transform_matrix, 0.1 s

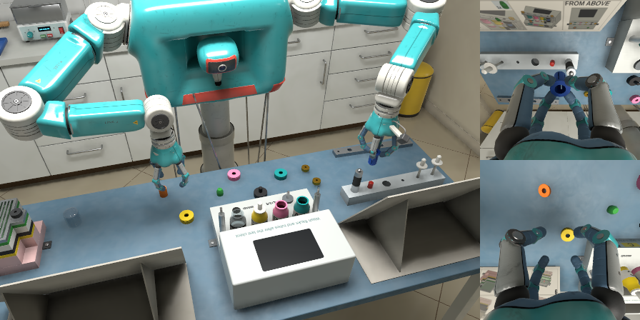R 291 -181 130, -1 1 -100, 71 70 0, 58, tips 0 -36 123, 36 0 123, 0 36 123, -36 0 123. L 390 365 184, 0 0 -100, 71 -71 0, 22, tips 0 18 121, 18 0 121, 0 -17 120, -18 0 121. Base. Camera 1069 -171 838, -74 18 -65, 25 97 -2
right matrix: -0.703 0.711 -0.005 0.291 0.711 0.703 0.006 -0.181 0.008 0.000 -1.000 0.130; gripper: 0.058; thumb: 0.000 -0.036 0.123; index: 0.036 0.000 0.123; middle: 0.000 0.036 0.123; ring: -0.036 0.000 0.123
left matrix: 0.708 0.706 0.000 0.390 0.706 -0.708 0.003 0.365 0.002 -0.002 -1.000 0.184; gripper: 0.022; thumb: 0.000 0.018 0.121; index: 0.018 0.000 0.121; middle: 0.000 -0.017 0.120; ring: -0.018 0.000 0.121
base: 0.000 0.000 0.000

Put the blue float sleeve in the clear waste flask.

right matrix: -0.703 0.711 -0.006 0.291 0.711 0.703 0.006 -0.181 0.008 0.000 -1.000 0.130
left matrix: 0.708 0.706 -0.002 0.398 0.706 -0.708 0.001 0.315 0.000 -0.002 -1.000 0.196; gripper: 0.007; thumb: 0.000 -0.007 0.104; index: -0.016 0.000 0.095; middle: 0.000 0.016 0.095; ring: 0.016 0.000 0.095
